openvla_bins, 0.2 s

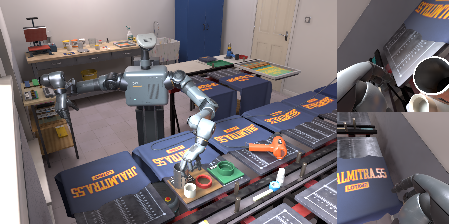R -538 25 1425, 35 71 61, -18 69 -70, 71, tips 17 -13 122, 29 105 124, 6 44 75, -13 40 67. L 113 283 1211, 14 95 27, 84 -26 48, 73, tips 17 -2 124, 28 -92 124, 6 -92 125, -13 -40 67. Base. Camera 937, -2 -90 -44

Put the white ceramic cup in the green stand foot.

128 128 128 128 128 128 188 128 128 128 128 128 128 128 128 128 128 128 128 128 128 128 128 128 128 194 128 128 128 128 128 128 128 128 128 128 128 128 128 128 128
